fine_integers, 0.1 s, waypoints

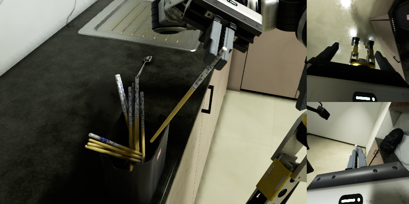R 462 27 366, 64 75 -17, 74 -53 42, 6. L 341 151 295, 0 0 -100, 0 -100 0, 110. Camera 732 363 596, -38 -72 -59, -89 46 1
46179,2719,36578,-17537,-13526,-18245,550,34100,15096,29512,31413,1,2,11000

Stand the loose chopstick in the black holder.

46161,2997,35618,-17232,-13463,-18510,4,34075,15057,29525,31416,2,4,11000
